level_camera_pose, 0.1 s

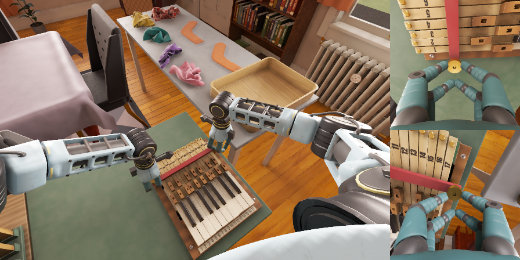R 98 645 414, 6 100 -5, 63 0 77, 21, tips 16 -19 130, 19 18 130, -19 7 127, -19 -7 127. L -159 644 269, -6 100 -4, 50 0 -86, 19, tips 19 17 131, 19 -19 131, -19 -6 127, -19 6 127. Base. Camera 729, 0 79 61, 100 0 0
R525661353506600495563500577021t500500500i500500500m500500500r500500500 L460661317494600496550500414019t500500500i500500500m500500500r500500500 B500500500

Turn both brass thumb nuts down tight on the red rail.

R524661354506600495564500577030t501493500i500507500m500512502r500487502 L459661317493600496551500414004t499487495i503524489m500508496r500492496
